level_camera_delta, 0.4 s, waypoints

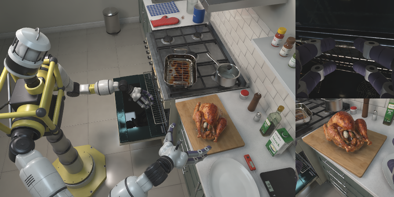R 193 1202 671, 56 39 73, 78 4 -62, 202, tips 30 -117 234, 29 117 234, -29 116 235, -29 -117 235. L -36 1873 1484, 75 65 -12, 1 18 98, 38, tips 30 31 234, 29 -32 235, -29 -32 235, -29 32 235. Camera 2351, -2 77 63, 100 3 0

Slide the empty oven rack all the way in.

R500500499500500500500t500500501i500500501m500500500r500500500 L580498514500500499503t499503500i500500500m500500500r500500500
